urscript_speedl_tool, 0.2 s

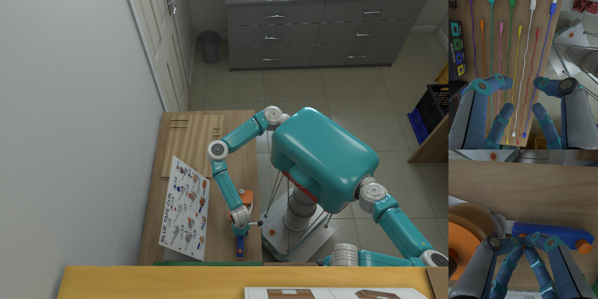R 3 1418 468, 0 100 1, -68 1 -73, 6, tips 0 -8 121, 11 0 123, 0 11 123, -10 0 123. L 317 1180 234, 0 100 0, -79 0 61, 40, tips 0 27 123, 27 0 123, 0 -27 123, -27 0 123. Camera 1476, -4 83 55, 100 5 0

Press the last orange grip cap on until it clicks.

speedl(in_tool([0.001, -0.003, -0.031, 0.00, 0.00, 0.02]), a=5) # right
rq_move(234) # right
set_thumb([0.000, -0.015, 0.001]) # right
set_index([0.019, 0.000, 0.003]) # right
set_middle([0.000, 0.020, 0.003]) # right
set_ring([-0.020, 0.000, 0.003]) # right
speedl(in_tool([0.000, 0.000, 0.000, 0.00, 0.00, 0.00]), a=5) # left
rq_move(174) # left
set_thumb([0.000, 0.000, 0.000]) # left
set_index([0.000, 0.000, 0.000]) # left
set_middle([0.000, 0.000, 0.000]) # left
set_ring([0.000, 0.000, 0.000]) # left
